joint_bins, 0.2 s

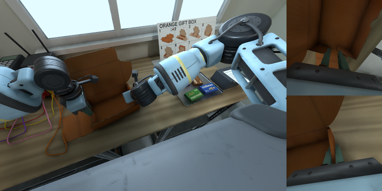R joints 127 24 -119 121 40 -68 105, 515 -62 33, 65 12 -75, 18 -98 0, 9. L joints 108 38 -79 113 84 -96 -4, 455 143 70, 1 -1 -100, -98 -19 -1, 24. Torso joints 401. Base. Head -18 53. Camera 186 -23 447, 57 -19 -80, -31 -95 0

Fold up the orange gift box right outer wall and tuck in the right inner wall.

126 126 124 126 124 130 132 21 128 128 128 127 128 128 127 55 128 128 128 128 128 128
